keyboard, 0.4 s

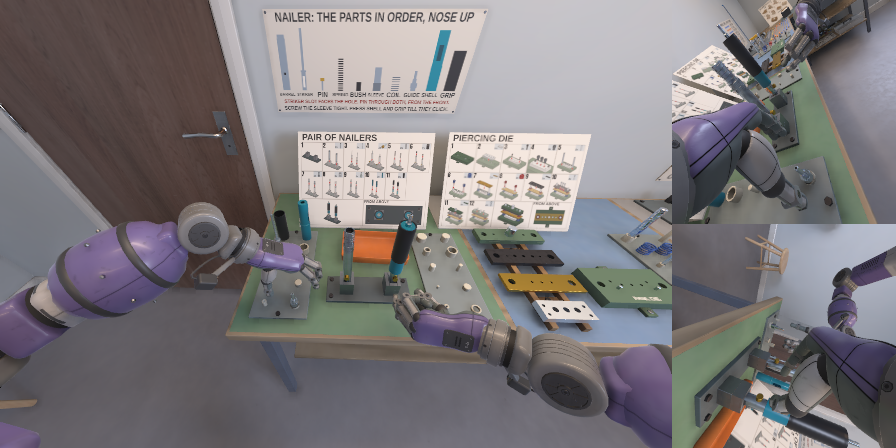R 146 411 236, -21 34 92, -97 0 -23, 18, tips 15 24 124, 15 70 126, 6 44 74, -10 40 66. L -95 431 273, 5 100 1, -97 6 -23, 86, tips 15 2 125, 24 -97 126, 6 -101 125, -10 -40 66. Base. Head 10 42. Camera 1296, 0 67 74, 100 0 0

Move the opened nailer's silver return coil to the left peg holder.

R> x1 L> r74 x32 thumb 0 -10 0 index 0 13 0 middle 0 13 0
